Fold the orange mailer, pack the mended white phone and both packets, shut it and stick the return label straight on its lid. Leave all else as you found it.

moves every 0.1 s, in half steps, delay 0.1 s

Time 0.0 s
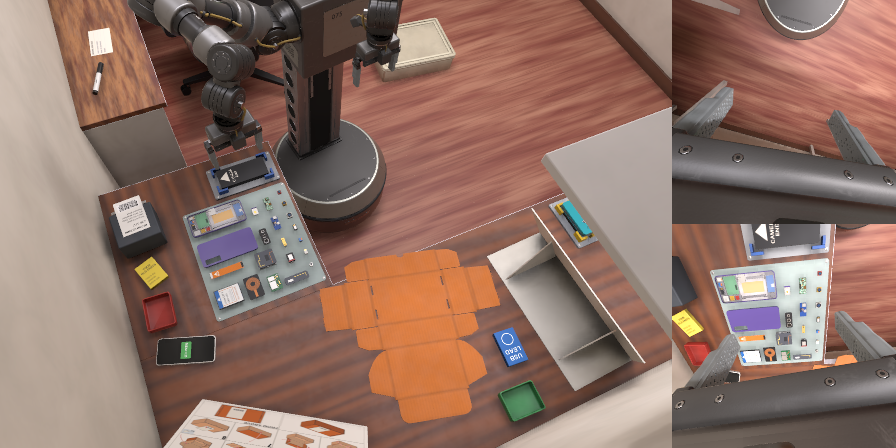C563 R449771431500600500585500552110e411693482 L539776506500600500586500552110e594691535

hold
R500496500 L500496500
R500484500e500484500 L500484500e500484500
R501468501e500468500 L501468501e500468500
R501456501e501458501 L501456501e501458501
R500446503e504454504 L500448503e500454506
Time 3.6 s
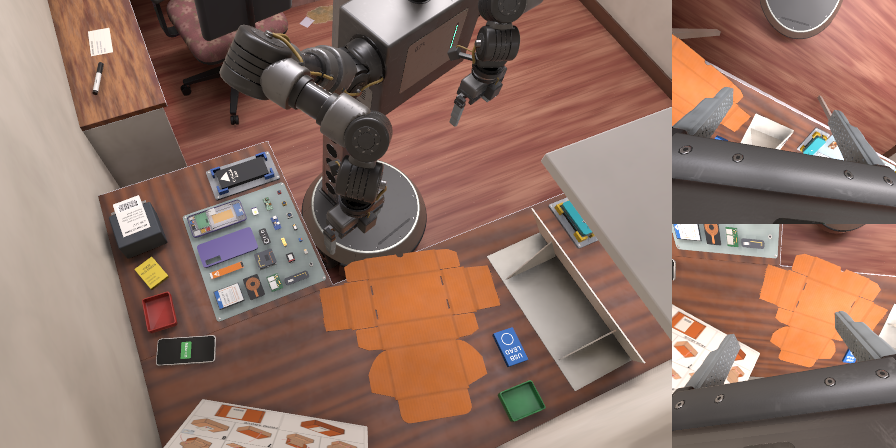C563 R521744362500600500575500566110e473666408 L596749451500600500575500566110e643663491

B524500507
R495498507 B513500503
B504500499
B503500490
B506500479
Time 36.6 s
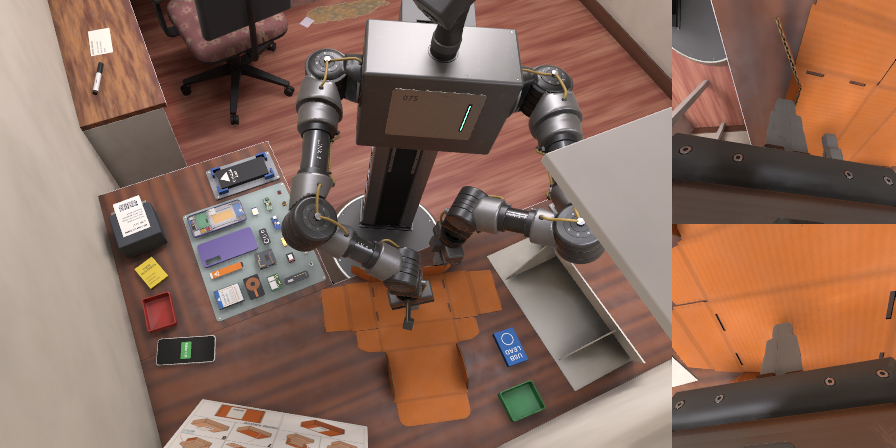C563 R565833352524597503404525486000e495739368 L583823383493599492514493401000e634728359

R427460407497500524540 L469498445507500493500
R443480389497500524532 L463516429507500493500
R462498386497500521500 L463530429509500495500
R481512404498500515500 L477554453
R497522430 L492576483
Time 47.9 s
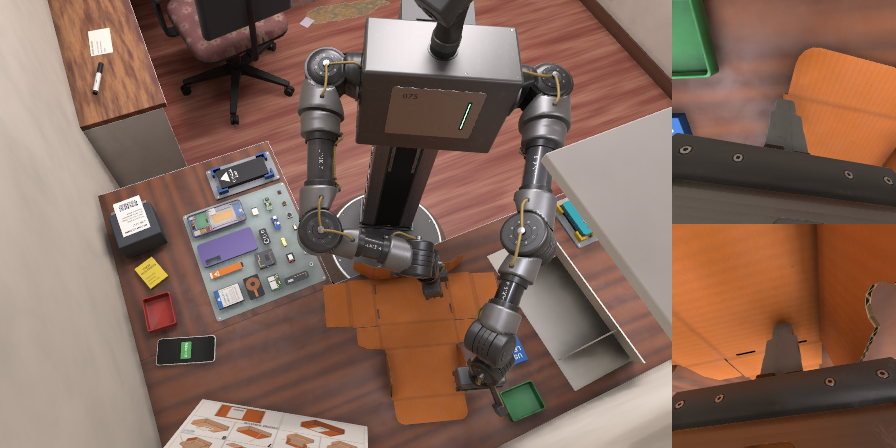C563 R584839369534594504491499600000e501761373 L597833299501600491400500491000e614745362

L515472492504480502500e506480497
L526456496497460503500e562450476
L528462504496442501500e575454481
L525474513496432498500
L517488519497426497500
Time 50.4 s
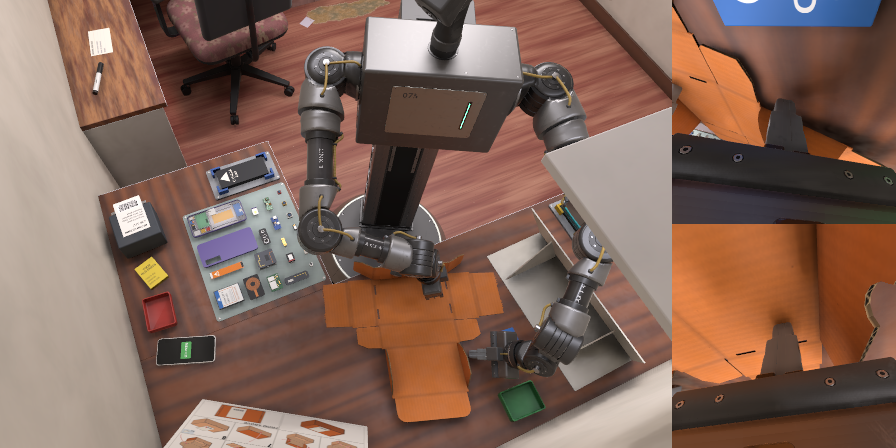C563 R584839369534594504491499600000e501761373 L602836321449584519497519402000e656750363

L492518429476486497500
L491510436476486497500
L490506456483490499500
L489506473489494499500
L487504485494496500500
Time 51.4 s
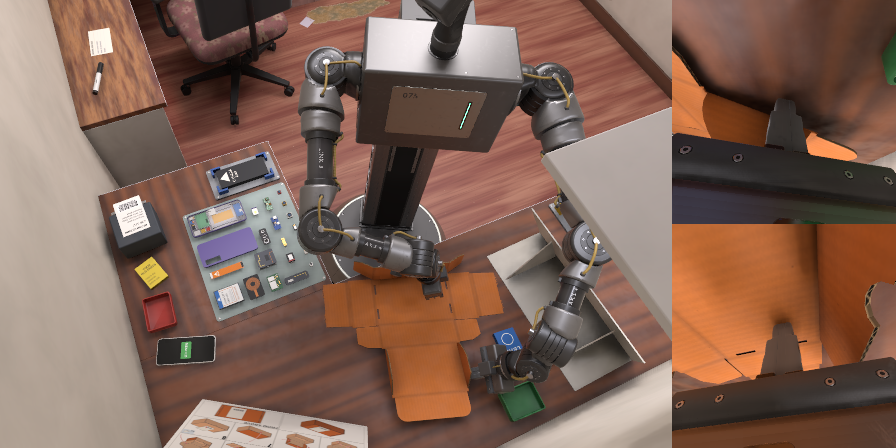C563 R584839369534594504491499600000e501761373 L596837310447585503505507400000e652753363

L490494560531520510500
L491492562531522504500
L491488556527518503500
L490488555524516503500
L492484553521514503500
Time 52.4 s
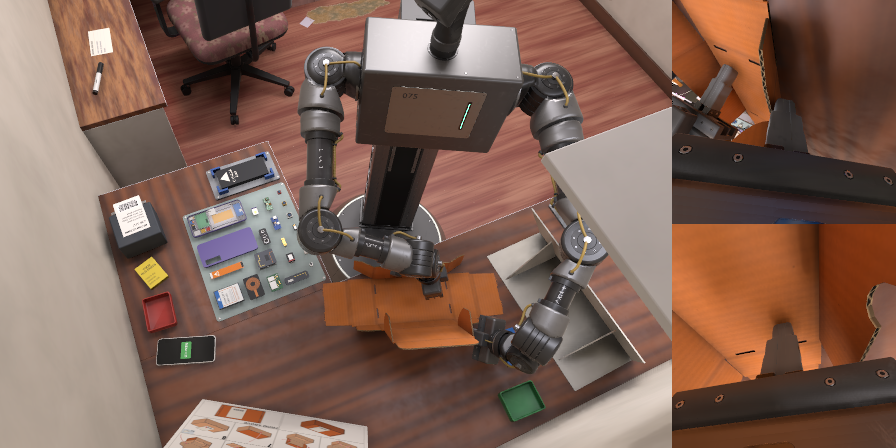C563 R584839369534594504491499600000e501761373 L593830338448573545481541411000e646749361

L500500533
L499504528
L499506523
L500508518
hold
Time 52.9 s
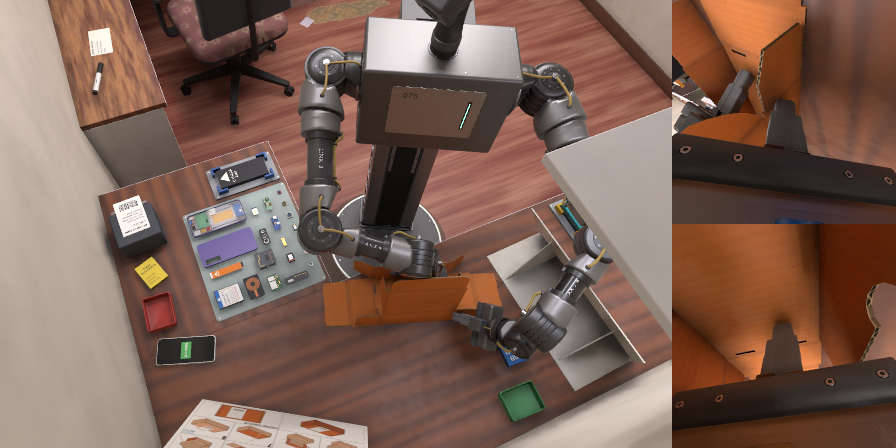C563 R584839369534594504491499600000e501761373 L592829346448573545481541411000e657750364

hold
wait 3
L501506501
L502506490
L504506478
L505508466
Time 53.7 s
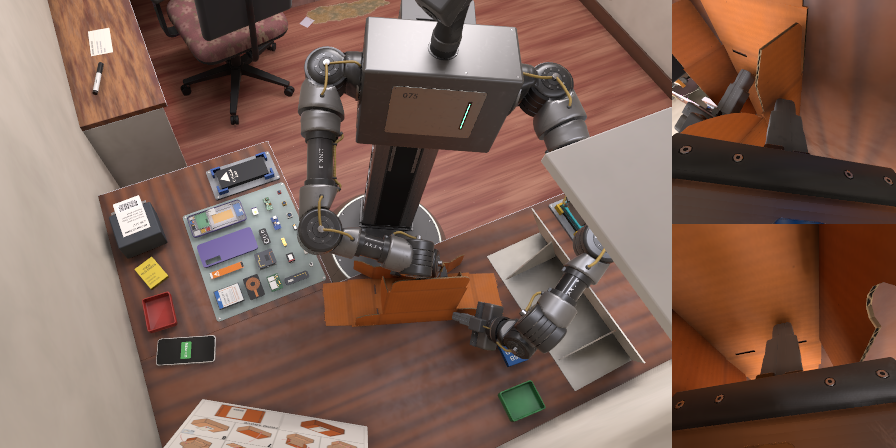C563 R584839369534594504491499600000e501761373 L592829345448572546480542411000e657750364

L506510459
L508512455496496501500
L512512454491494502500
L528512456486490502500
L539504460480490499500
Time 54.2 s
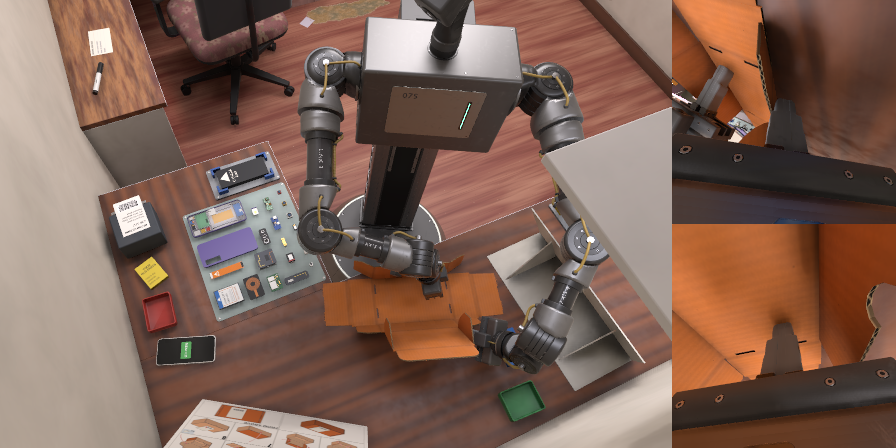C563 R584839369534594504491499600000e502761373 L595831335446574541482538409000e648750362

L544476463472500490500
L539444462466514480500
L537426461463520471500
L535424461463524471500e516408497
L524436464466538474500
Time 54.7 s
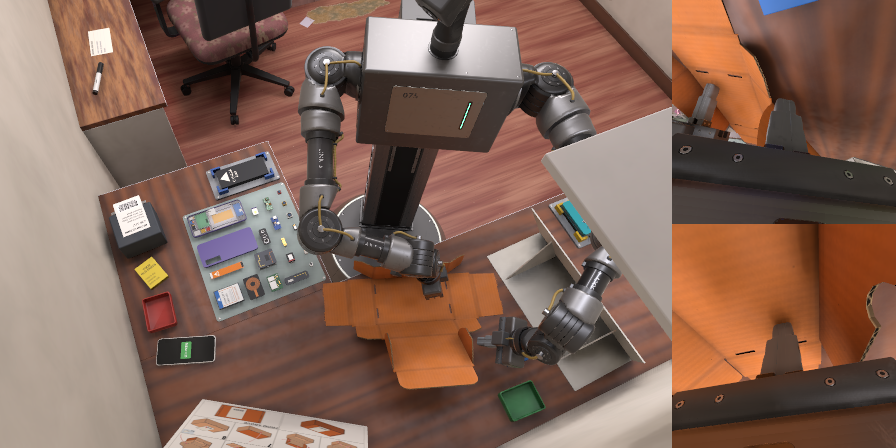C563 R584839369534594503491499600000e501761373 L605818325461590520478512403000e661738363

L513452470470552479500
L501466475474562483500
L497474479477572483500
L495480480480576483500
L491482478481574485500
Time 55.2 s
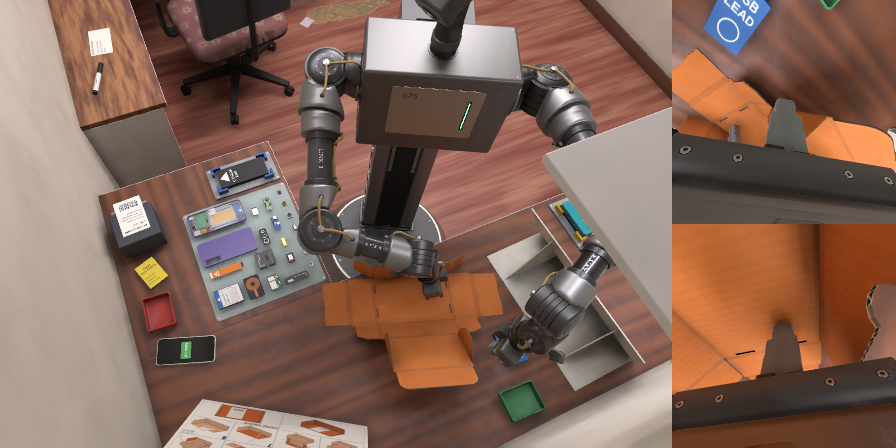C563 R584839369534594503491499600000e501761373 L607806319486599508430496429000e653720361

L490480477479576486500
L490480477479574486500
L491484481484560488500
L492490485489542491500e483472505
L498496491494522497500
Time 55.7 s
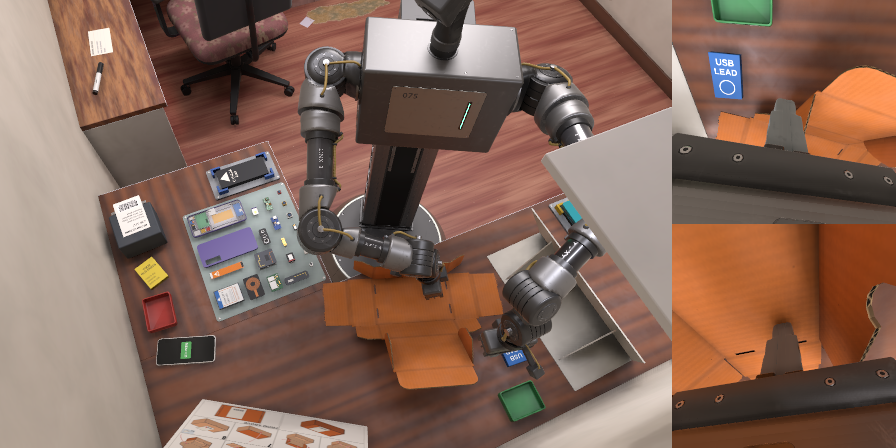C563 R584839369534594503491500600000e501761373 L604801315500600495401499485000e643710361

hold
L503504494
hold
L497506494499500499500
L475516485493502498500
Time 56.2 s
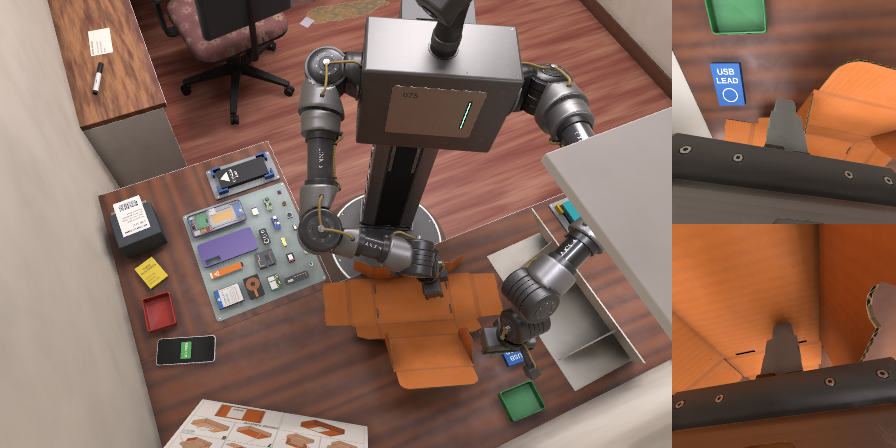C563 R584839369534594503491499600000e501761373 L604800314500600493400500491000e642708362

L456528475486502499500
L456530472489502499500
L468530470492500500500
L485544460493500501500
L498562448492500500500
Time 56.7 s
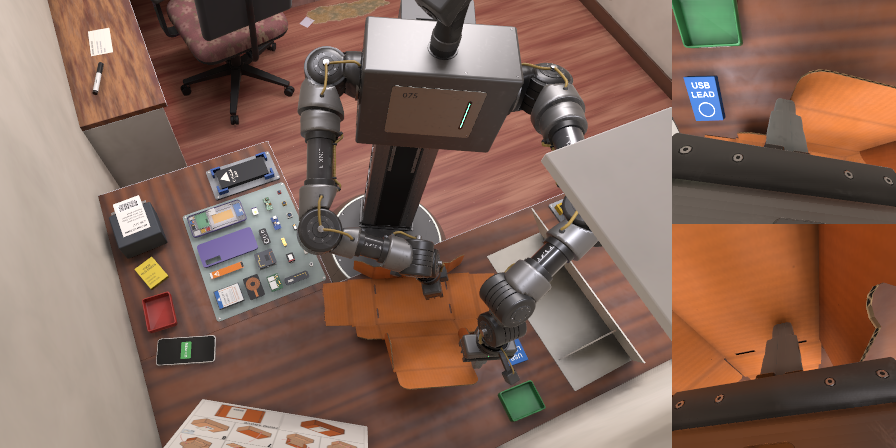C563 R584839369534594503491499600000e502761373 L595807308501599484400500492000e634713360

L506582444492500500500e472576493
L505592449492500500500e472588496
L505590463494500500500e473586500
L503578476e474578504
L503564489500500500500e477562504
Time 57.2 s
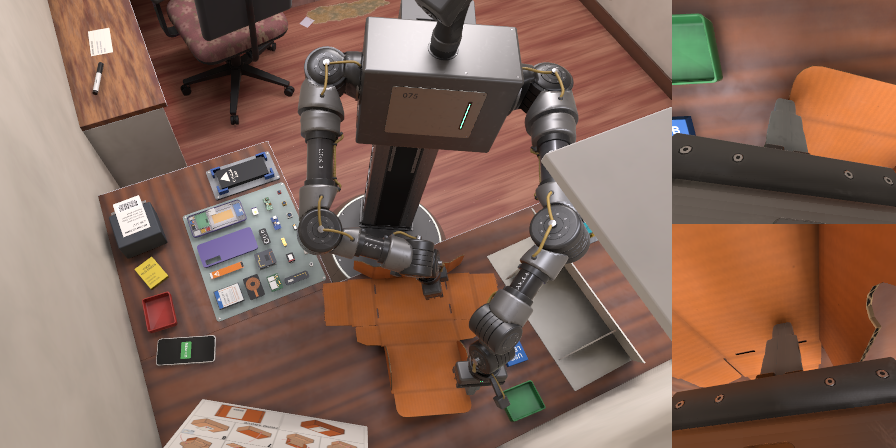C563 R584839369534594503491499600000e501761373 L596828297502598478400500493000e625732359

L503550497503500500500e477542504
L501530504506500500500e483524505
L499514511508500500500e489512502
L501502513511500501500e489506502
L499498514514500501500e480504505
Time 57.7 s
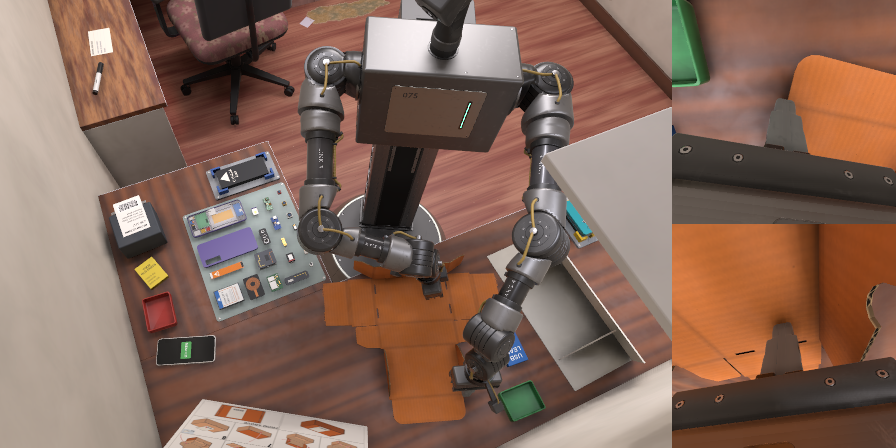C563 R584839369534594503491499600000e501761373 L596836298502598483400500492000e620743361

L496492520515500502500e481502503
L494486527515500502500
L497478532514500501500
L498474537
L497486532511502501500
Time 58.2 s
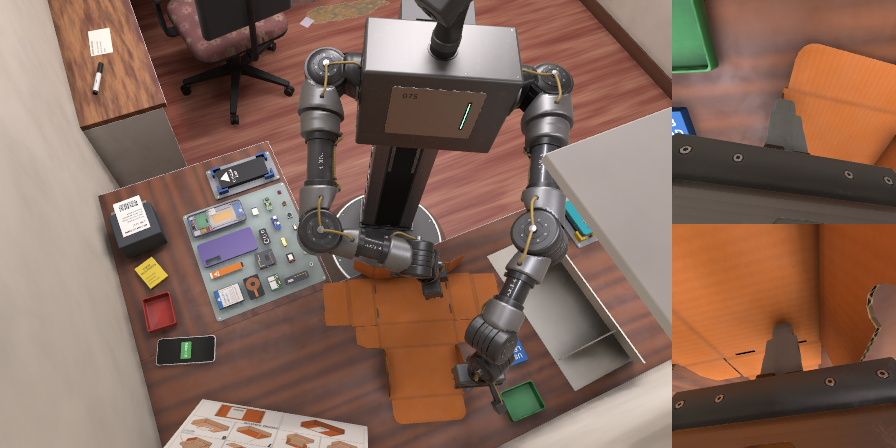C563 R584839369534594504491499600000e501761373 L595829300501600491400500492000e618740361

hold
R503500500500500500500 L503504489497498500500
hold
hold
hold
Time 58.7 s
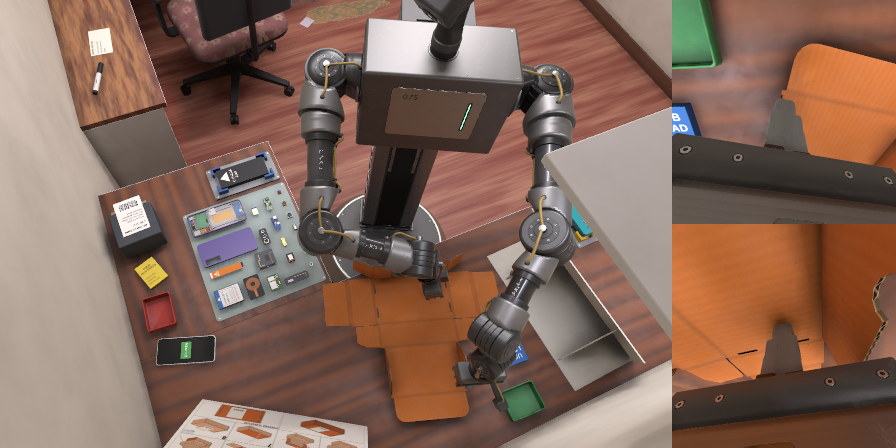C563 R584839369534594504491498600000e502761373 L596828301501600491400500492000e621738360

L499498501
R500496500 L502496496503500500500
R499490499 L506492486507500499500
R493488498503510503500 L513480488506488500500
R485490498511530509500 L518468502499468501500
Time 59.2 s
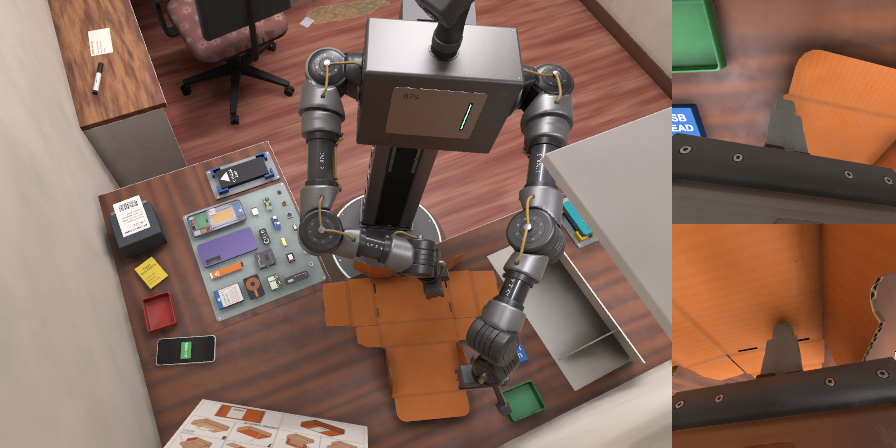C563 R584837369534594504492499600000e502761373 L597827299501600494400500491000e616739361

R477492499516550515500 L528468516494448503500
R476494500520562522500e517474492 L529478520494436500500e574474490
R473498500521566524500e523454487 L523492522496430496500e537488496
R466498498521568524500e523450487 L513500523497428494500e513492499
R463500501519570524500e523456490 L510504523499426496500e503490500
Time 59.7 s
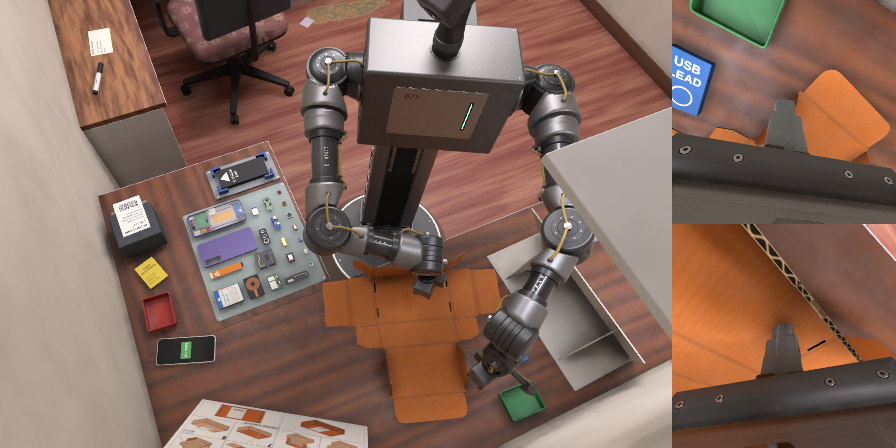C563 R578836368520598506544486589000e505755371 L603821304506599491420499440000e629734359

R467502503517572525500e523462493 L513504526499426496500e500488500
R471504504514570525500e521476497 L514506528497426494500e496490501
R471508504513570526500e524480497 L514508525497426494500e487500501
R473508506513564523500e521476497 L510510523500428497500e489506502
R476506503510552520500e516484499 L506512522501430499500e487512501
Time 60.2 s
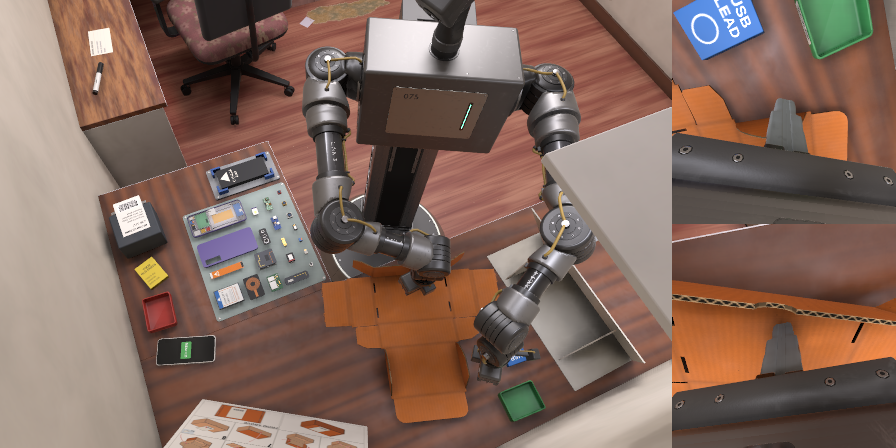C563 R569837369503599513592492539000e511746369 L606823310515599497477500403000e629732359

R484506503506534513500 L502522520505448514500e530514497
R494512503503516506500 L493536519510478544500
R501518501 L489544518512496567500
R503518500 L487546512512502576500
R503516500 L485540508509504567500
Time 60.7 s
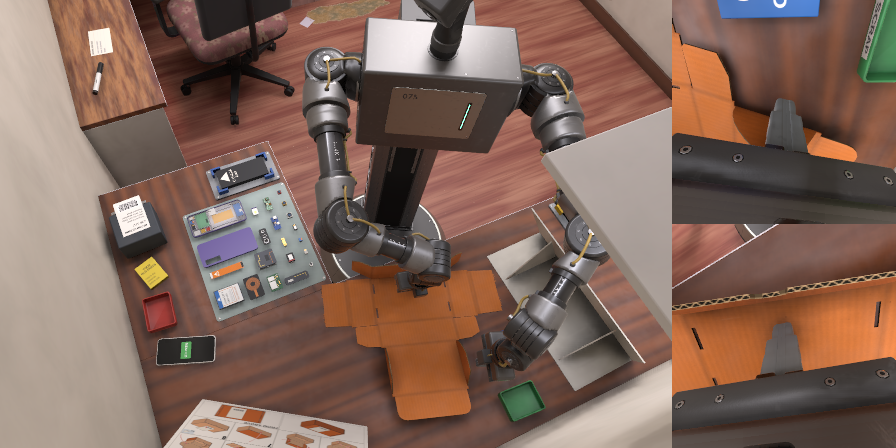C563 R566839370498599517598499518000e513746369 L605831316480598508506509401000e644738359

L486532505506504551500
L490522501504502534500
hold
L501504499501500504500
hold
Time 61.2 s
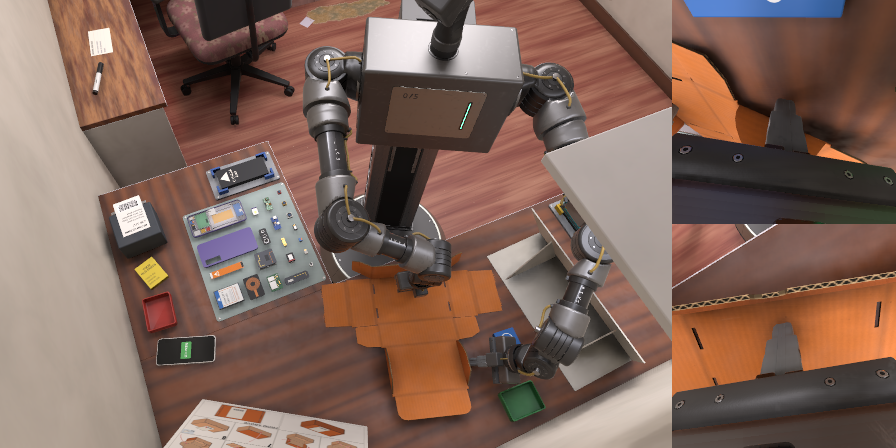C563 R566839370498599516598499518000e514746369 L602837317450586513500515401000e655750363

L500502497
hold
Le503492500
Le506482497
Le506478497
Le504482499
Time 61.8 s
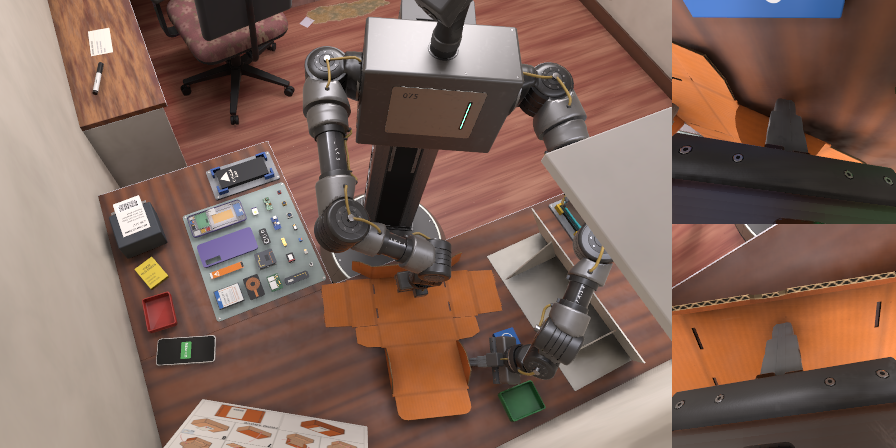C563 R566839370498599516598499518000e514746369 L602837317450585513500515401000e656748363

Le503480497
hold
L500500497
hold
hold
L493510477487492501500
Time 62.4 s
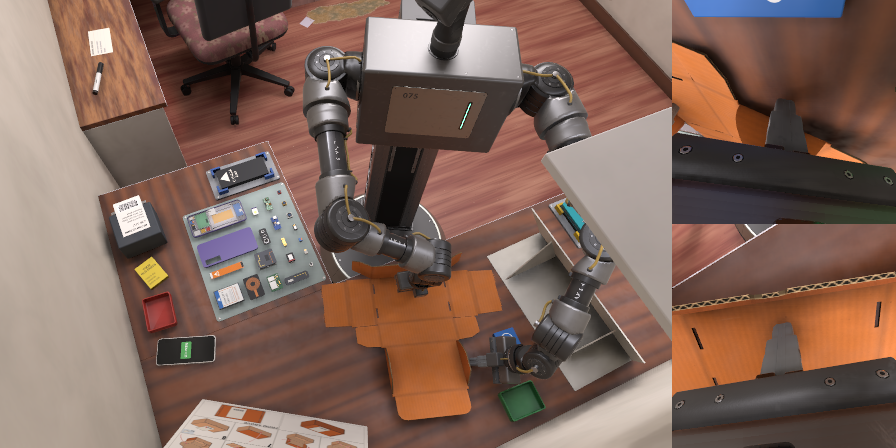C563 R566839370498599516598499518000e514746369 L602837317450585513500515401000e656745362

L484514458476484500500
L482510462479484500500
L483504472486490499500
L485504484
L486502494
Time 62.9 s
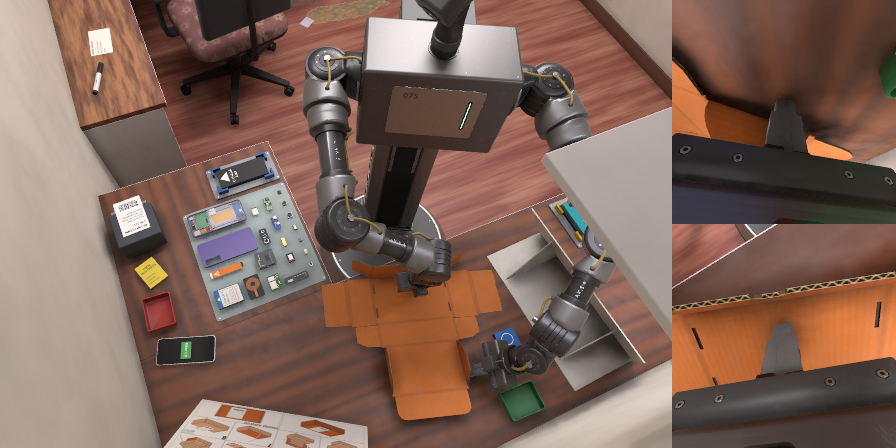C563 R566839370498599516598499518000e514746369 L599838310449586496510501400000e659747363

L490498507506502503500
L492492518512508508500
L493490534521514511500
L488492549528518513500
L489492556531520510500
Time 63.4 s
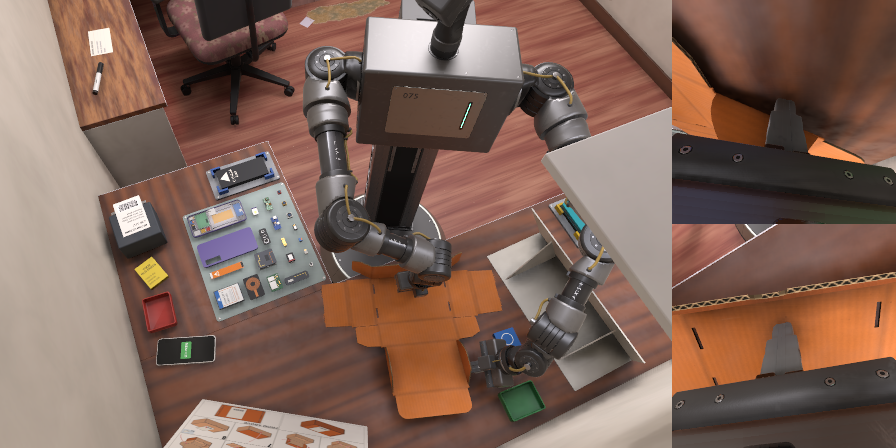C563 R566839370498599516598499518000e514746369 L596837314445584505504509400000e656747363

L488492559531522507500
L489488556528520504500
L490486555525516501500
L492484553521514503500
L492484551515512502500
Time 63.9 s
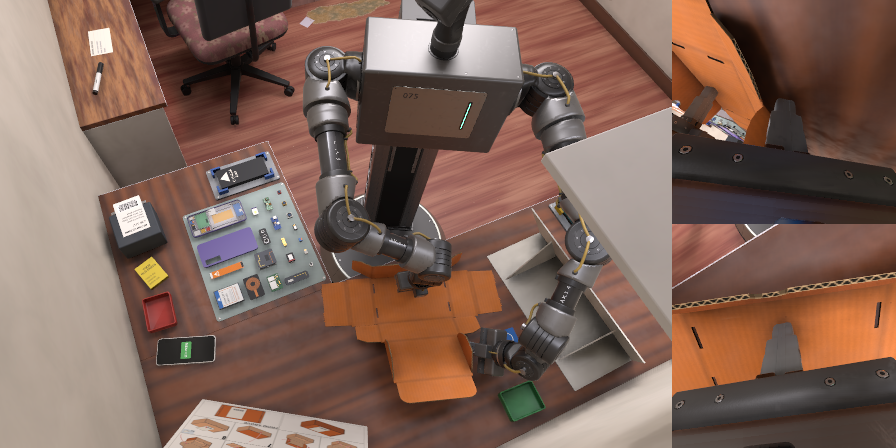C563 R566839370498599517598499518000e514746369 L594833329444575536486534407000e649747361

L492484545510506499500e521480500
L492484539
L494484535504502502500
L495484534504504504500
L493486531505504506500
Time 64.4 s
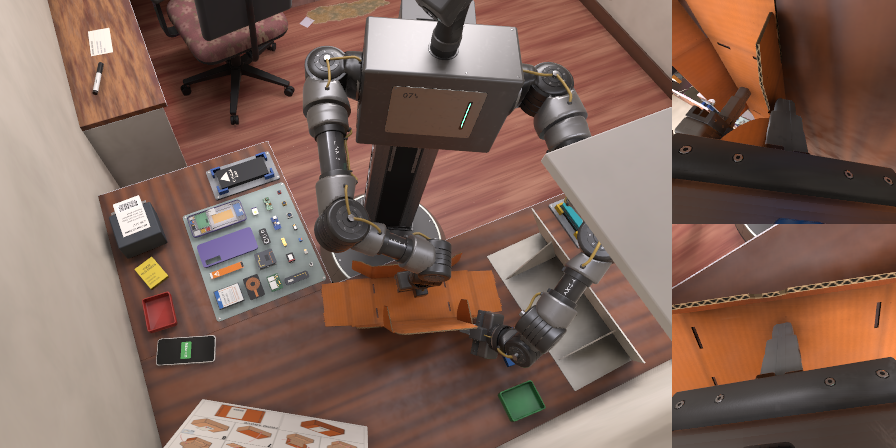C563 R566839370498599516598499518000e514746369 L592829341446572545481541411000e655743362

L494490529507504505500
L496498528507506505500
L496504528506506503500
R501516499 L494510527507504502500
L496514525508504500500
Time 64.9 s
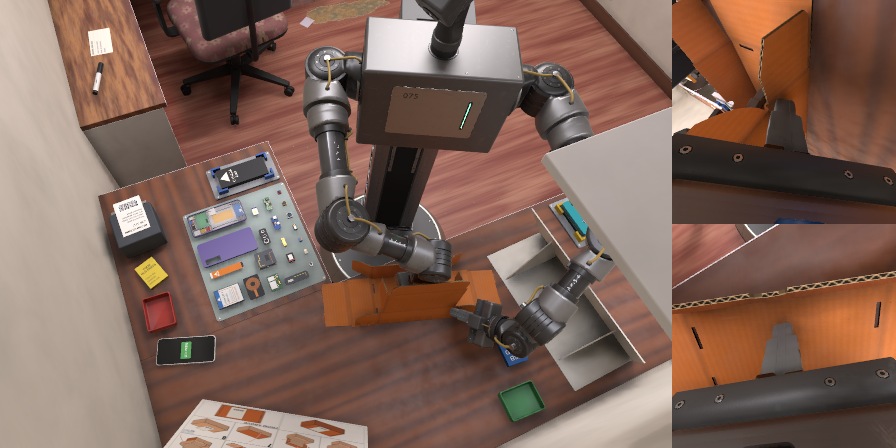C563 R566839370498599517598499518000e514746369 L591827349446568550476544413000e658743363

L495512518
L497510511
hold
hold
R500516500501496499500 L496514517506502500500
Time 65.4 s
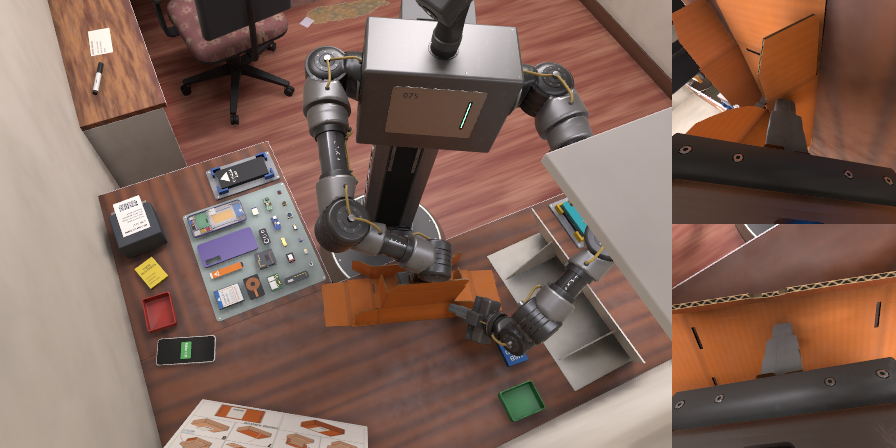C563 R566839370498599517598499518000e514746369 L590828352447566552474546415000e658744363

R499516501501494499500 L497522527507504499500
R506516503503496500500 L497528530507504499500
R515516505506498500500 L497534530508504500500
R515516505510498499500 L496538528510506499500
R515514505511498498500 L496542525509506498500
